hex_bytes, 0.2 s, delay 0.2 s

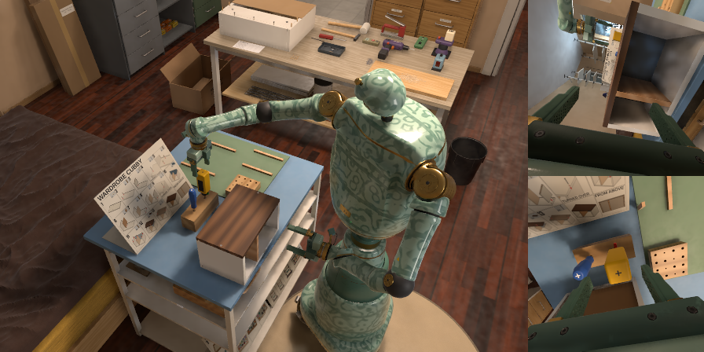R -263 1310 1426, -3 100 0, 49 1 87, 76. L 99 1379 1110, -90 0 44, 0 100 0, 110. Base. Camera 1562, 0 69 72, 100 0 0

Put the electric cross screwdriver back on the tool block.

80A7FF70F80580580C000800800800800800800002800800800
